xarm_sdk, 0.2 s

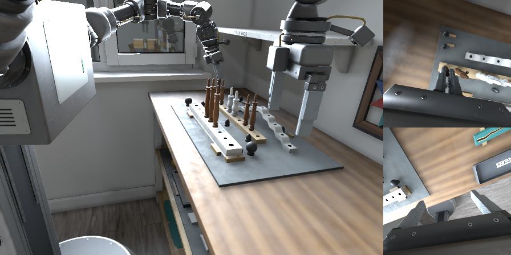R 577 -247 1035, 0 0 -100, 0 -100 0, 110. L 606 523 933, 34 6 -94, 19 -98 0, 8. Base. Camera 372 -642 1187, 9 91 -41, 100 -8 3
right.set_servo_cartesian([577.2, -247.4, 1034.7, 180.0, 0.0, 0.0])
right.set_gripper_position(850)
left.set_servo_cartesian([606.3, 522.9, 933.1, 179.8, -20.1, 11.0])
left.set_gripper_position(59)
base.move(0.0, 0.0, 0.0)

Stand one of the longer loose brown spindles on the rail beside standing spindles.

left.set_servo_cartesian([605.5, 522.9, 934.9, 179.7, -20.1, 11.0])
left.set_gripper_position(0)
